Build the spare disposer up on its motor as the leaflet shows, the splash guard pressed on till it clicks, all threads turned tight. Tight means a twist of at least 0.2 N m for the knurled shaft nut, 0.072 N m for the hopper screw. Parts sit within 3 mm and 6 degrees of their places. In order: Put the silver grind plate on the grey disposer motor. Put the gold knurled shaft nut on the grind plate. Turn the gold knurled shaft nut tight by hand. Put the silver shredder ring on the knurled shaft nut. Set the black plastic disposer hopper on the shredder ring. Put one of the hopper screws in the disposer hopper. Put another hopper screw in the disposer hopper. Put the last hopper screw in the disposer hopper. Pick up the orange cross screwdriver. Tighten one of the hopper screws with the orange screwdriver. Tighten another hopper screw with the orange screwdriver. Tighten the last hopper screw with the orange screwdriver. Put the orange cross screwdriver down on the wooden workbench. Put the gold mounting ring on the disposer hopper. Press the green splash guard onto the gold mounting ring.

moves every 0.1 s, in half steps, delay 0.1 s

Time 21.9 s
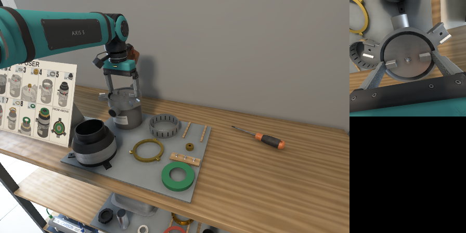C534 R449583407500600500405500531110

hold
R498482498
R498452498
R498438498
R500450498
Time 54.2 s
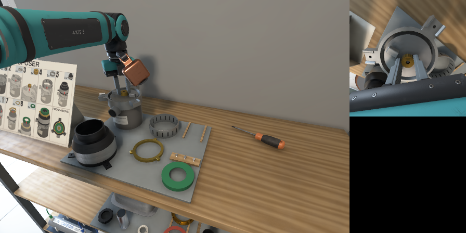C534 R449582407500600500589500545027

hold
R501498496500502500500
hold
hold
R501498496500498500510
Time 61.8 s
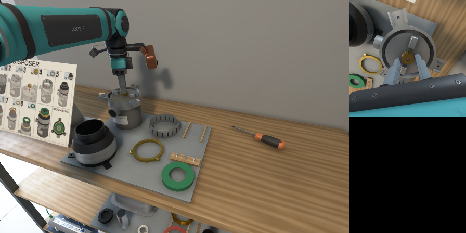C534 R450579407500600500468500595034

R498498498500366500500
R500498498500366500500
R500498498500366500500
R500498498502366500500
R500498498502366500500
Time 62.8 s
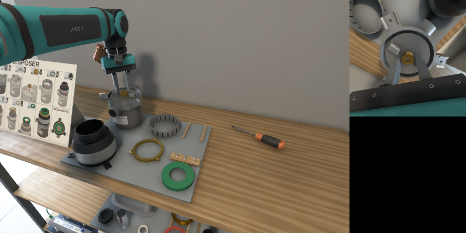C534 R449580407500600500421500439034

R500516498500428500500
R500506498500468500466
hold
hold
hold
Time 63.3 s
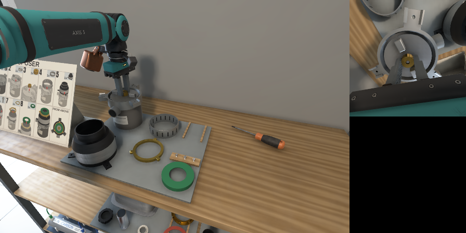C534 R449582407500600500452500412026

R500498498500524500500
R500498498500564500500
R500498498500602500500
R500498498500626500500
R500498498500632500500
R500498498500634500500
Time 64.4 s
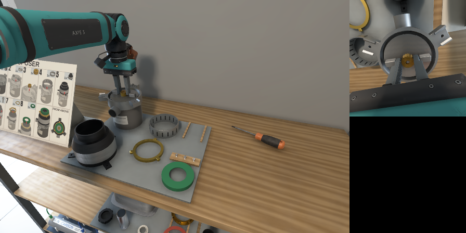C534 R449582407500600500406500533026

R500498498500634500500
R500498498500634500500
R500498498500634500500
R500498498500634500500
R500498498500634500500
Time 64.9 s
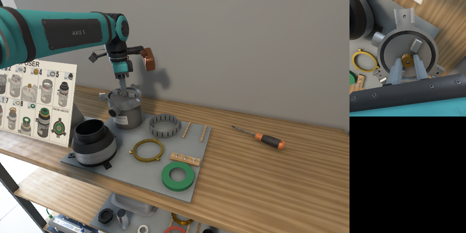C534 R449582407500600500473500596026

R500498498500634500500
R500498498500634500500
R500498498500634500500
R501498496500636500500
R501498496500612500500
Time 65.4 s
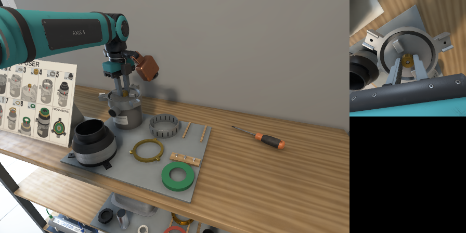C534 R449582407500600500562500578026

R501498496500572500500
hold
hold
hold
hold
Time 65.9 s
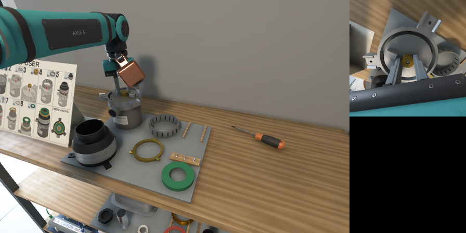C534 R449582407500600500593500538026

R501498496500500500510
R501498496500500500508
hold
hold
R500496500500492500500
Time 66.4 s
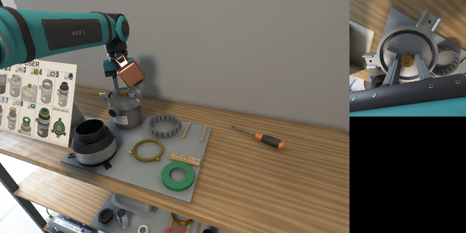C534 R450583407500600500593500537034

R500486500500456500500
R500476498500414500500
R498476498500380500500
R498484498500368500500
R498492498500364500500
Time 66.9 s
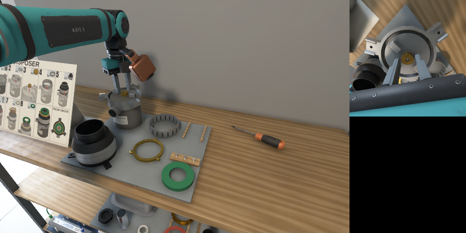C534 R450580407500600500566500575034

R500496498500364500500
R500496498502362500500
R500498498502364500500
R498498498502364500500
R498498498502364500500
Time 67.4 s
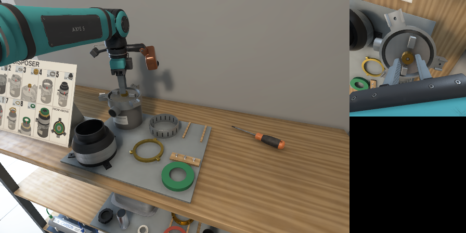C534 R450579407500600500476500597034

R498498498502364500500
R500498498502364500500
R500498498500364500500
R500496498500362500500
R500496498500362500500
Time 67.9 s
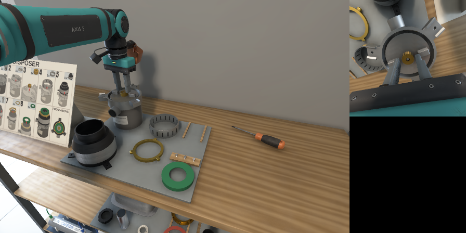C534 R449579407500600500406500535034

R500498498502364500500
R500498498502364500500
R498500498500372500500
R498508498500406500500
R498518498500448500466
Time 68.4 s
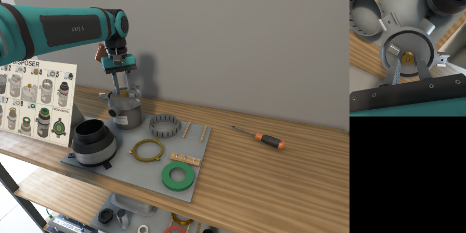C534 R449580407500600500417500444034

R500518498
hold
hold
R500510498498508500500
R500510498498542502500
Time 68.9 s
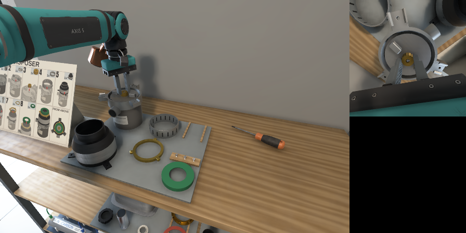C534 R449581407500600501426501432026

R500510498498584502500
R500510498500616502500
R500510498500630500500
R500510498500632498500
R500510498498634500500
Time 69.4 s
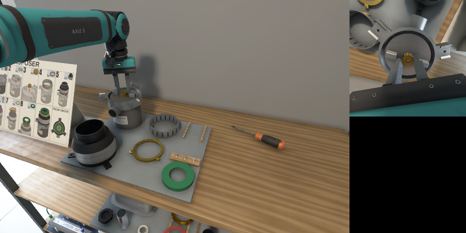C534 R449581407499600500401499488026

R500510498498634500500
R500510498498634500500
R500510498500634498500
R500510498500634498500
R500510498498634498500
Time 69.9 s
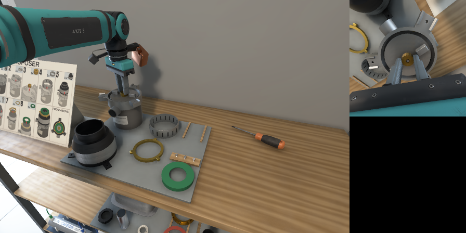C534 R449581407500600501431499573026

R500508498498634500500
R500508498498634500500
R500508498498634500500
R500508498498634500500
R500508498500630500500
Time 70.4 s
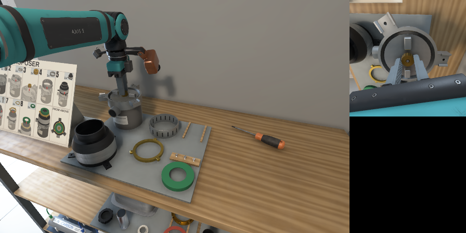C534 R449581407500600500516500599028

R500504498500594500500
R500502498500554500500
hold
hold
hold
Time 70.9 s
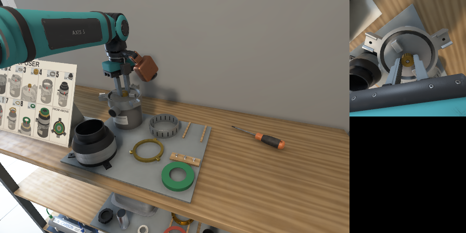C534 R449582407500600500561500579027

hold
R500502498500504500510
R500502498500504500507
hold
hold
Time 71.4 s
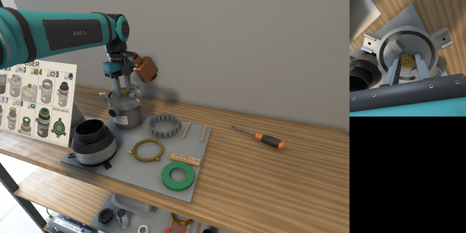C534 R450583407500600500562500578034

R498478498
R498446498
R498434498
R500448498
R500474498
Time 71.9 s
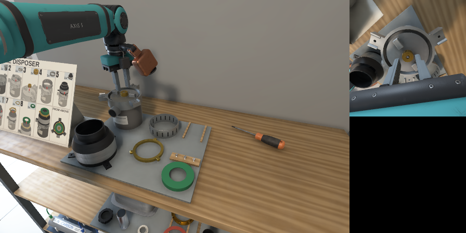C534 R449576407500600500563500578034

hold
hold
hold
R543498496500500500496
R586498496
R625502495
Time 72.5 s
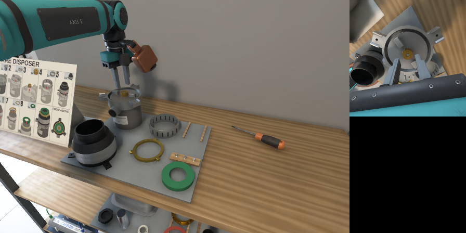C534 R450574407500600500563500578030

R633508494
R627526493
R621546494
R613566494
R607578495
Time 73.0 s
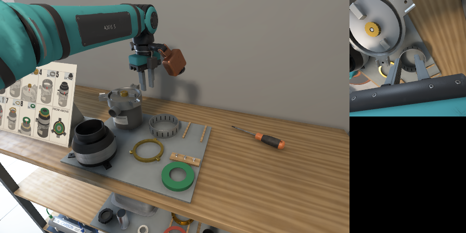C534 R476577406500600500563500578030

R603584495
R596582495
R570558497
R537532499
R511506498
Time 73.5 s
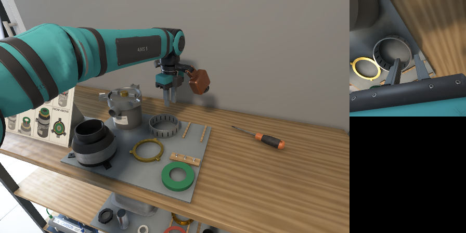C534 R497594406500600500563501578030

hold
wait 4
R496498499
hold
hold
R496524497
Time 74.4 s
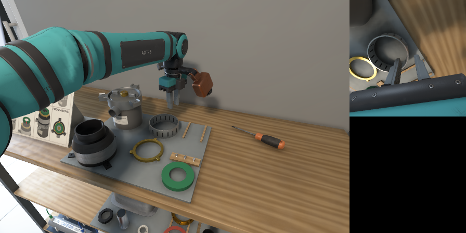C534 R498595406500600500563500578030

R496550497
R496570497
R496568499
R496558497
R496548497
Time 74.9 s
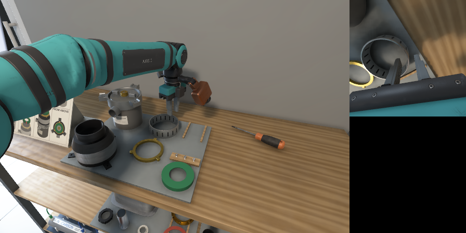C534 R498605406500600500563500578030

R498530498
hold
hold
hold
R498496500502500500470
hold
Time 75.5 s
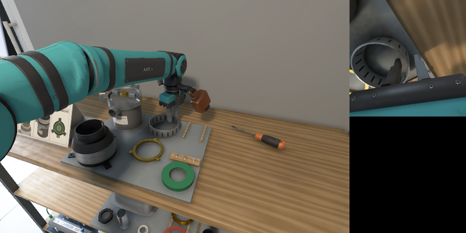C534 R498611405500600500563500578030

hold
hold
R498492498
R498470498
R498444498
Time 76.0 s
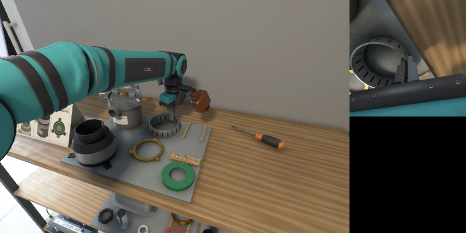C534 R498611405500600500563500578003

R498414500
R496394497
R498380500
R496370499
R496364499
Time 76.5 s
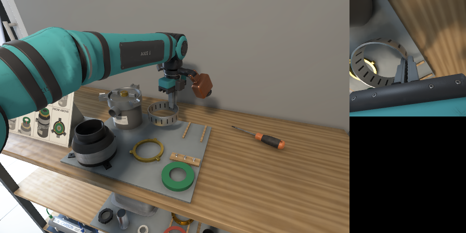C534 R498593405500600501563499578003

R492366501
R481378503
R466394508
R444418516
R423440522
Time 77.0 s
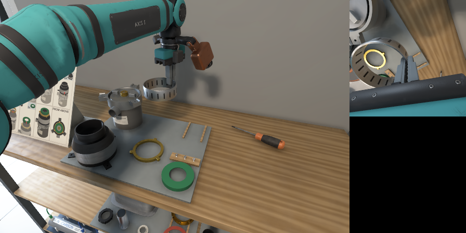C534 R495569406500600501563499578003

R401466531
R384486534
R377504536
R377520536
R384542535
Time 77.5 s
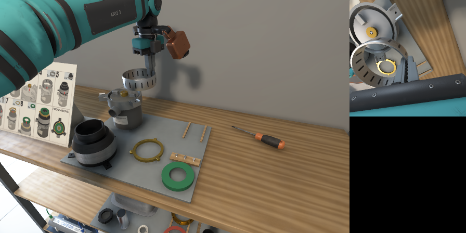C534 R474565413501600501563499578003

R397554532
R427546521
hold
R488504500
hold
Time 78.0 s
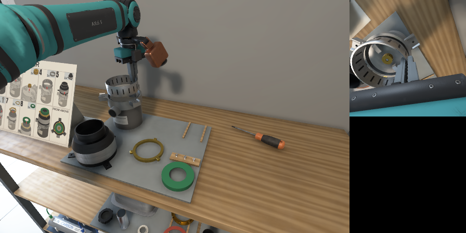C534 R458573419500600501563499578003

hold
R500496498498500502500
hold
R498500498
R499510496
R499516496
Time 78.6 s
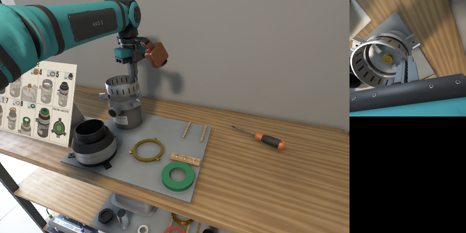C534 R458574419500600500563500578003

R501520496
R500520498
R500520498
R499520496
R499518496
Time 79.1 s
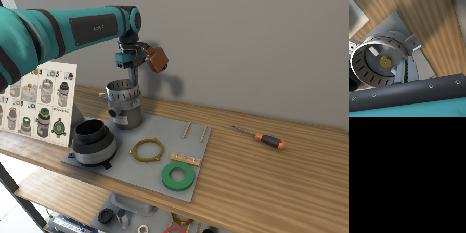C534 R458578419500600500563500578003

R496516497
R496510497
hold
hold
hold
